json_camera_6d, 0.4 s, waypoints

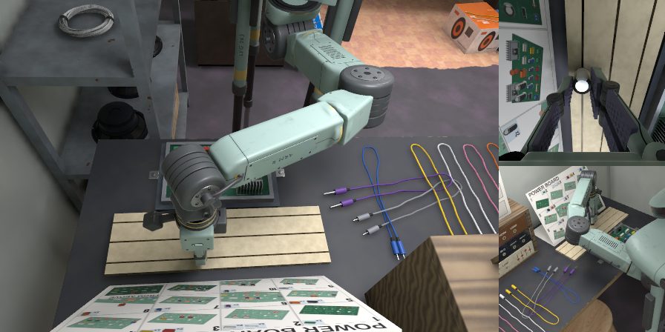R -93 161 666, -7 60 80, -8 -80 59, 23. Base. Camera 694, 6 -59 -81
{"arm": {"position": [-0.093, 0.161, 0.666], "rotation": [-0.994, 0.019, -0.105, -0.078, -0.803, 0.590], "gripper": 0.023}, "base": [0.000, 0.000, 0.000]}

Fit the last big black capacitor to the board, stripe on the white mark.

{"arm": {"position": [-0.086, 0.126, 0.644], "rotation": [-0.994, 0.019, -0.105, -0.078, -0.804, 0.590], "gripper": 0.000}, "base": [0.000, 0.000, 0.000]}
